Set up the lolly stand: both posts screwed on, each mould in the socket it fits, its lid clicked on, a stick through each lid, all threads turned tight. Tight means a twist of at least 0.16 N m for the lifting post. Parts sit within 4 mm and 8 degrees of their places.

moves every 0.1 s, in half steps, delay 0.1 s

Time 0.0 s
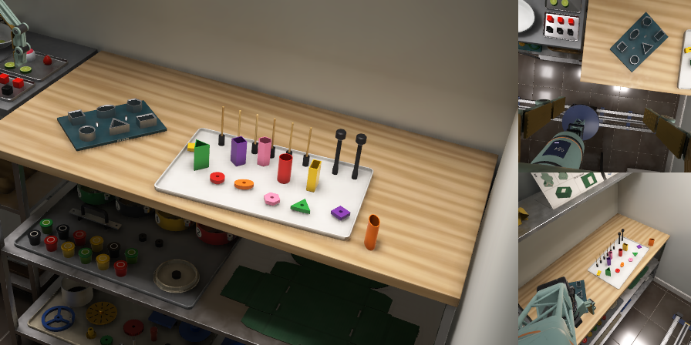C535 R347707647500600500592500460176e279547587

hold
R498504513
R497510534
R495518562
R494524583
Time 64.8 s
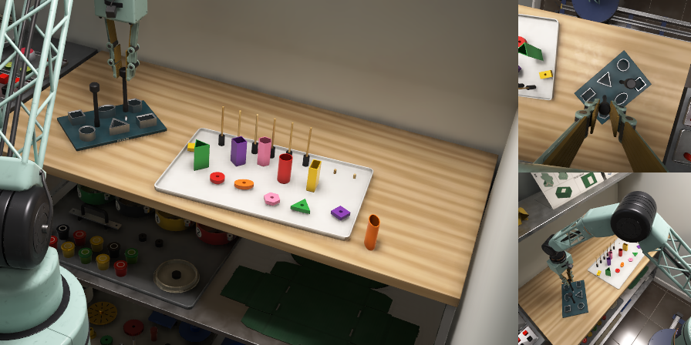C535 R419741703500600500405500532026e411592605

R500520500
R500520500
R500516500
R500512500
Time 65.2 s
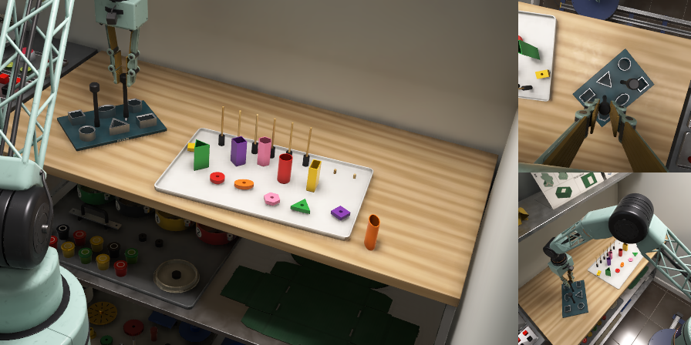C535 R419745704500600500405500533026e411594606

R500506500
hold
hold
hold
R500506500500506500500
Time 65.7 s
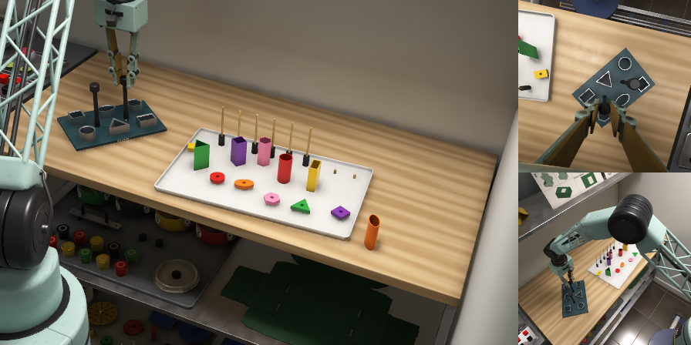C535 R419746704500600500405500533026e411594607

R500506500500534500500
R500506500500564500500
R500506500500578500500
R500504500500582500500
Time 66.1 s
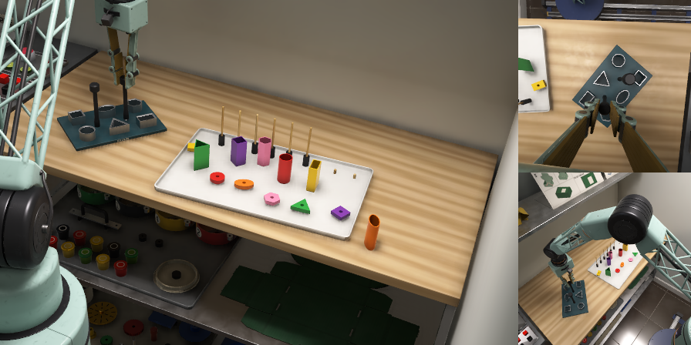C535 R419746704500600500416500555026e411594607

R500504500500582500500
R500504500500580500500
R500504500500580500500
R500504500500582500500
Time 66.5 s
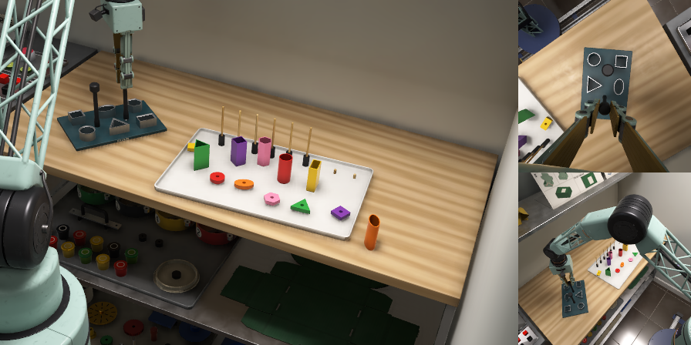C535 R419746704500600500463500593026e411595607

R501504498500582500500
R501504498500580500500
R501504498500582500500
R501504498500582500500
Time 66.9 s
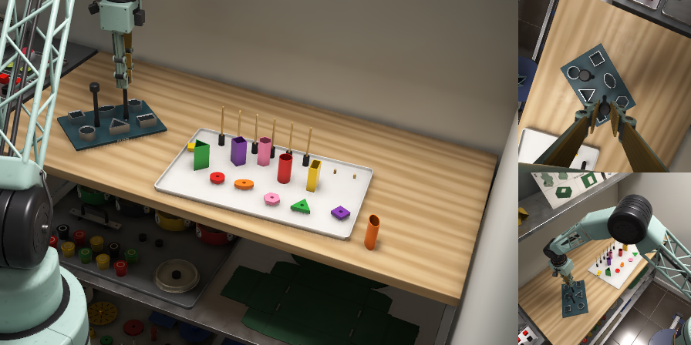C535 R419746704500600500523500597026e411595607

R501504498500582500500
R501504498500580500500
R501504498500580500500
R501504498500582500500
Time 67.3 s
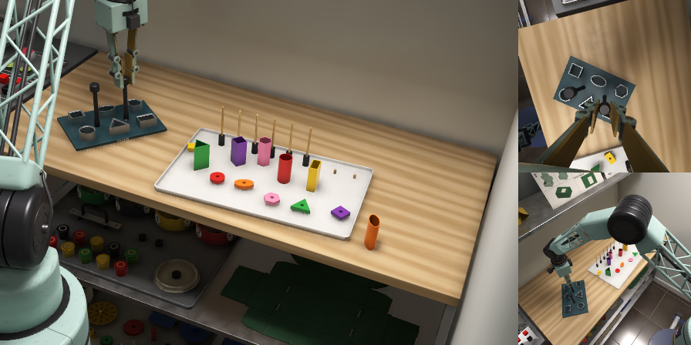C535 R419746704500600500575500566026e411595607

R499504497500582500500
R499504497500582500500
R499504497500582500500
R499504497500580500500
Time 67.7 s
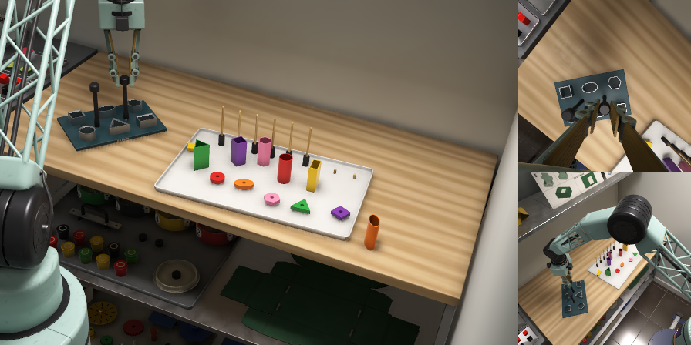C535 R419746704500600500599500510026e411595607

R499504497500580500500
R499504497500582500500
R499504497500582500500
R499504497500582500500
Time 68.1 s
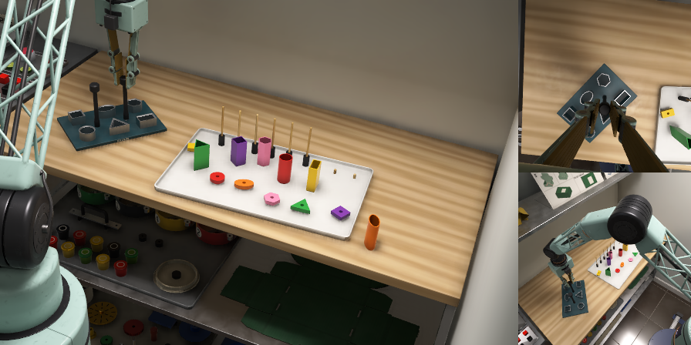C535 R419746704500600500587500451026e411595607

R499504497500582500500
R499504497500580500500
R499504497500580500500
R498504499500582500500
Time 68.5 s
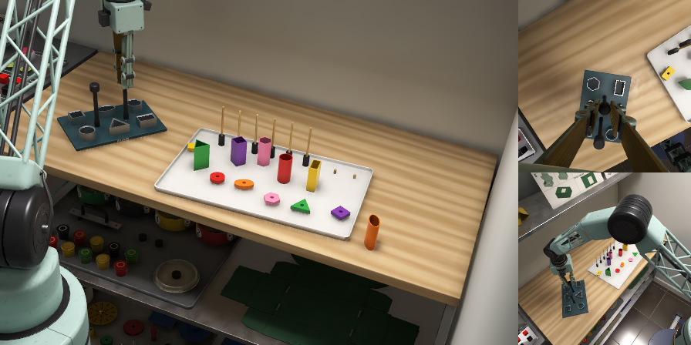C535 R419746704500600500544500410026e411595607

R498504499500582500500
R498504499500582500500
R498504499500582500500
R498504499500580500500
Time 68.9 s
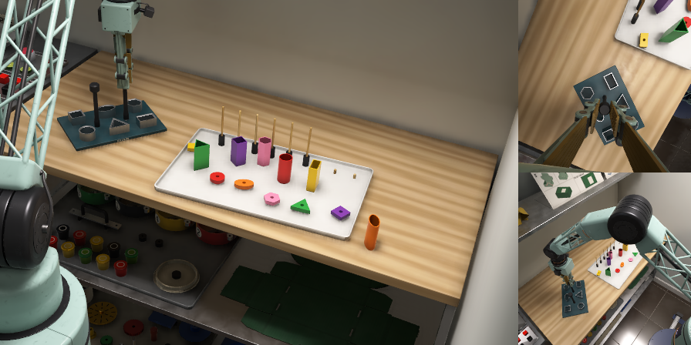C535 R419746704500600500483500401026e411595607

R498504499500580500500
R498504499500582500500
R498504499500582500500
R498504499500582500500
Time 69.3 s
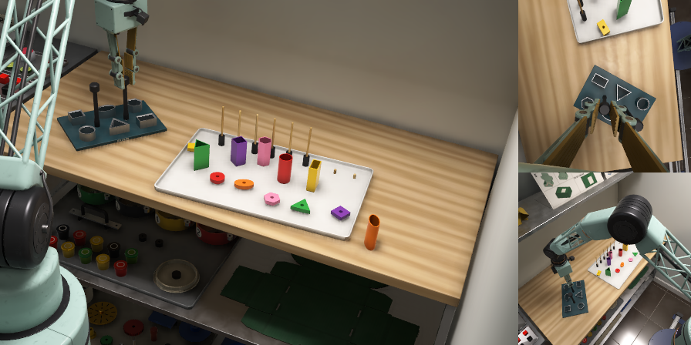C535 R419746704500600500430500429026e411595607

R498502499500582500500
R498502499500570500500
R500502500500540500500
hold
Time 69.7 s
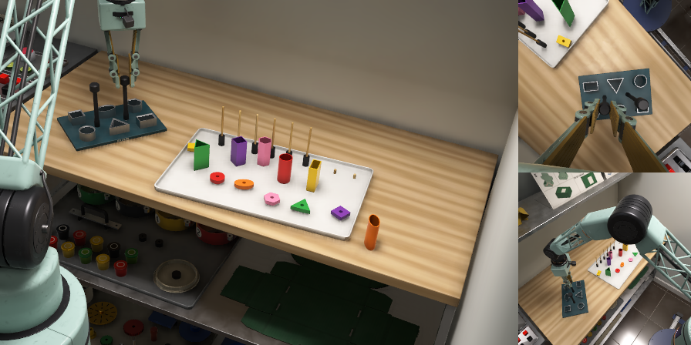C535 R419747704500600500402500479026e411595607

hold
R498502499500500500512
hold
hold
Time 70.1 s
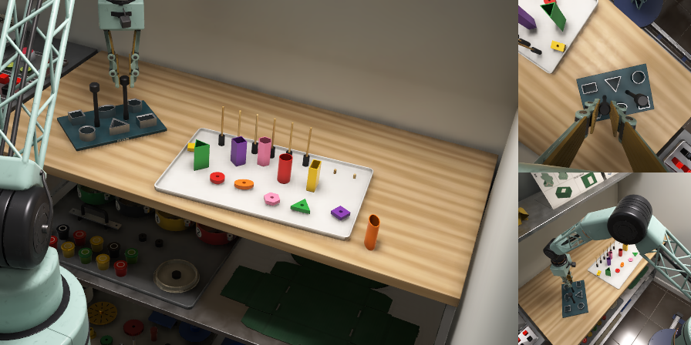C535 R419747704500600500401500485026e411595607

hold
hold
R502500501500476500500
R500500500500442500500
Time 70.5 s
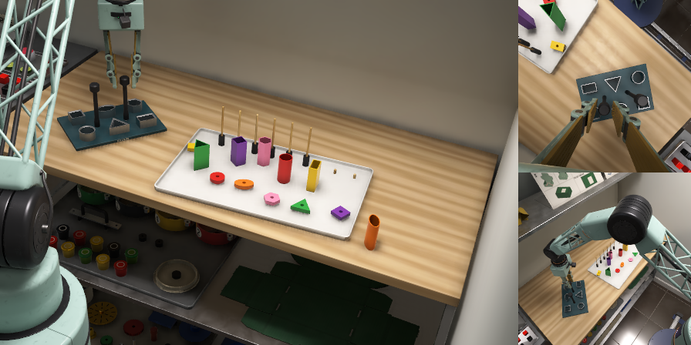C535 R419747704500600500401500485038e411595607

R500500500500424500500
R500500500500420500500
R500500500500420500500
R500500500500420500500
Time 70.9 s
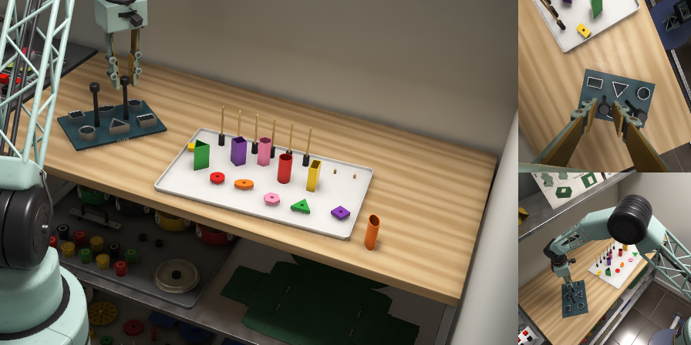C535 R419747704500600500421500438038e411595607

R500500500500420500500
R500500500500420500500
R500500500500420500500
R500500500500420500500
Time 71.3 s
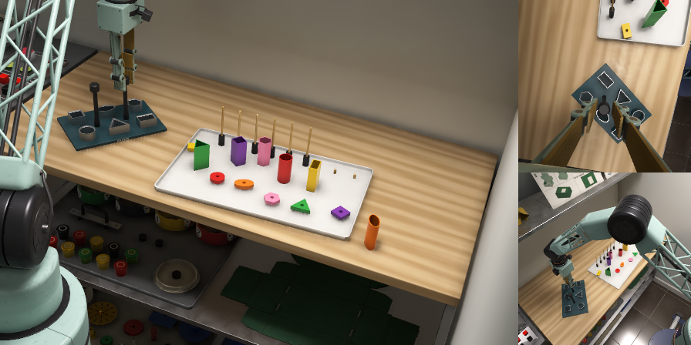C535 R419747704500600500472500404038e411595607

R499500502500422500500
R499500502500420500500
R500500500500420500500
R500500500500420500500
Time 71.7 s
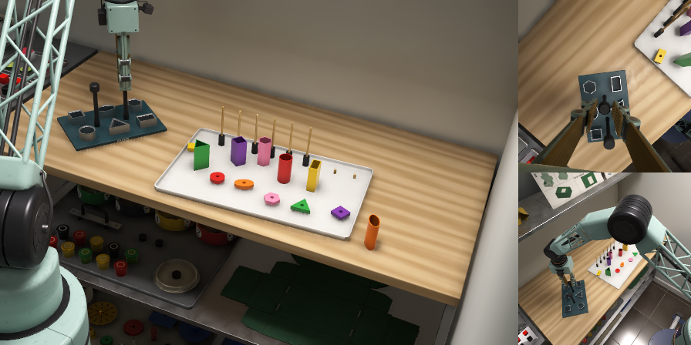C535 R419747704500600500539500408038e411595607

R500500500500420500500
R500500500500422500500
R500500500500422500500
R500500500500420500500
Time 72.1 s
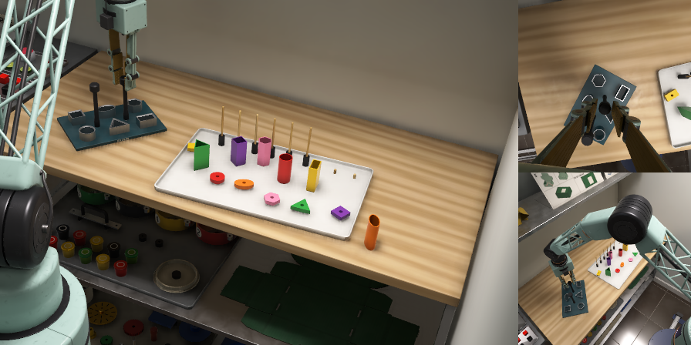C535 R419747704500600500581500441038e411595607

R500500500500420500500
R500500500500420500500
R500500500500420500500
R500500500500420500500
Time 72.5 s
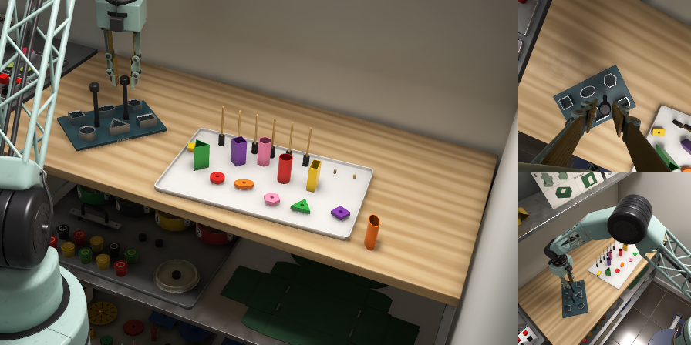C535 R419747704500600500600500498038e411595607

R502500501500420500500
R500500500500420500500
R500500500500420500500
R500500500501420498500
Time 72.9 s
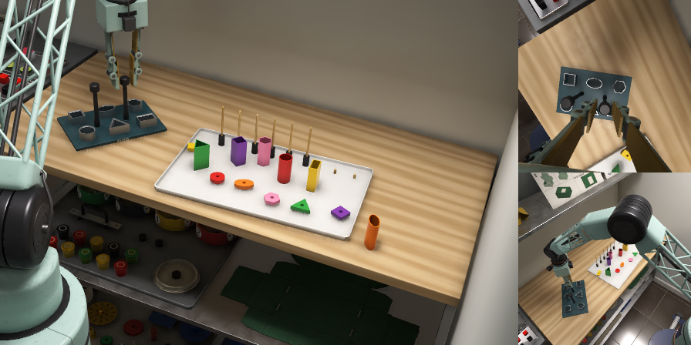C535 R419747704499600500583500556038e411595607

R501500498501422498500
R500500500500422500500
R500500500500420500500
R500500500500420500500
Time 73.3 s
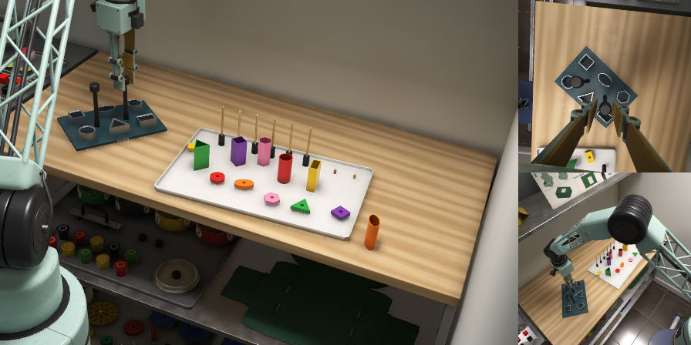C535 R419747704500600500536500593038e411595607

R498500499500420500500
R500500500500420500500
R500500500500420500500
R500500500500420500500
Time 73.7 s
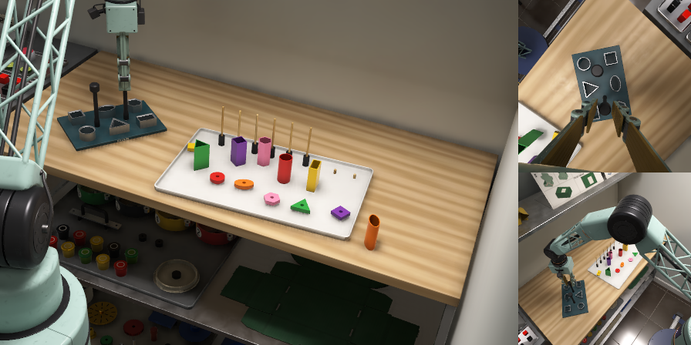C535 R419747704500600500475500597038e411595607

R500500500500422500500
R500500500500422500500
R500500500500420500500
R500500500500424500500
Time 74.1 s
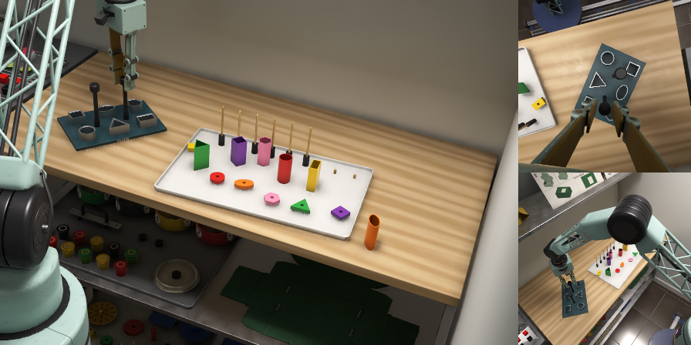C535 R419747704500600500424500565038e411595607

R500500500500450500500
hold
hold
R500500500500502500462
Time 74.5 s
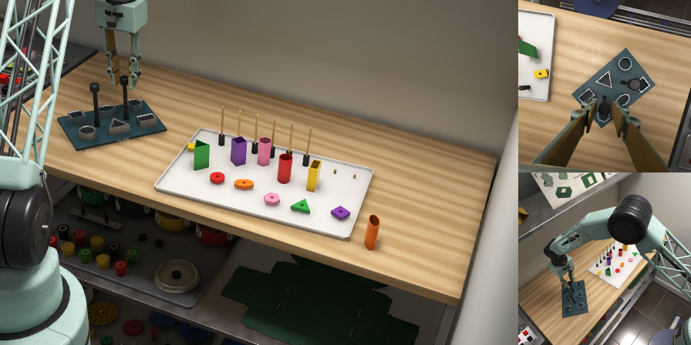C535 R419747704500600500405500532038e411595607

R500500500
hold
hold
hold
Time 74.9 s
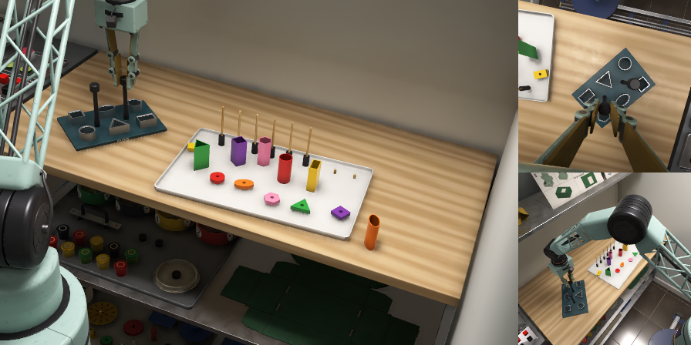C535 R419747704500600500406500533027e411595607

hold
R500500500500504500500
R500500500500530500500
R500500500500562500500
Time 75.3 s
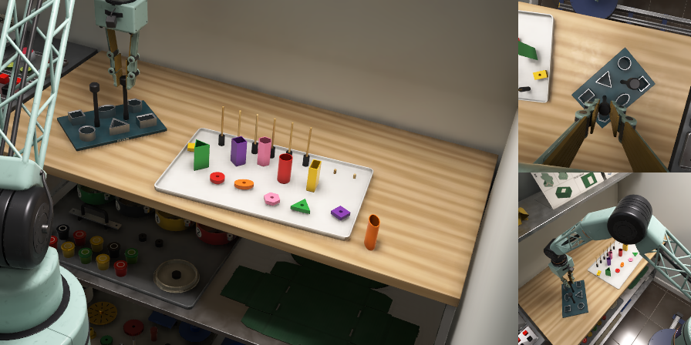C535 R419747704500600500407500537026e411595607

R500500500500576500500
R500500500500580500500
R500500500500580500500
R500500500500580500500
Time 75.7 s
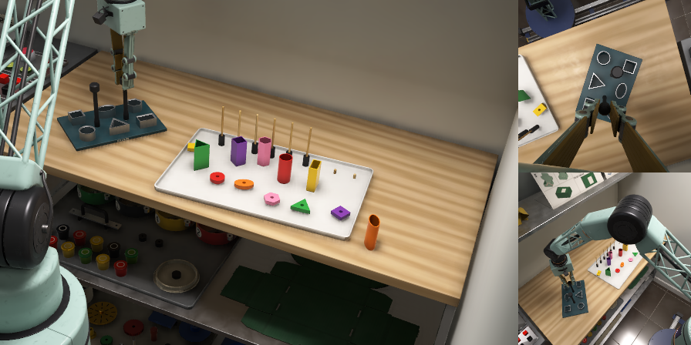C535 R419747704500600500442500582026e411595607

R500500500500580500500
R500500500500580500500
R501500498500580500500
R501500498500580500500
